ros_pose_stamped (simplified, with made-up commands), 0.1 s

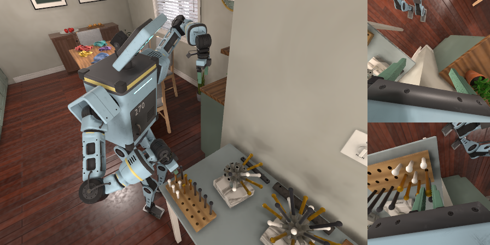R 359 -211 935, 13 23 -96, -85 53 1, 16. L 340 291 1216, 0 0 -100, 0 100 0, 110. Base. Camera 678 -714 1742, -34 69 -64, 92 39 -6
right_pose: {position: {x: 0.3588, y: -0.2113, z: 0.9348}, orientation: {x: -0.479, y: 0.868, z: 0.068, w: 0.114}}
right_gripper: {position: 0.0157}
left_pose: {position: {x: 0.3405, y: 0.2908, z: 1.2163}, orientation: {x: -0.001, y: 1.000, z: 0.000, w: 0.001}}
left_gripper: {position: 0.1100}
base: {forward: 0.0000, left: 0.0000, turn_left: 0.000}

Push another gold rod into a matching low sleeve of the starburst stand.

right_pose: {position: {x: 0.3596, y: -0.2177, z: 0.9727}, orientation: {x: -0.479, y: 0.864, z: 0.074, w: 0.141}}
right_gripper: {position: 0.0000}
left_pose: {position: {x: 0.3405, y: 0.2907, z: 1.2163}, orientation: {x: -0.001, y: 1.000, z: 0.000, w: 0.001}}
base: {forward: 0.0001, left: 0.0002, turn_left: 0.000}
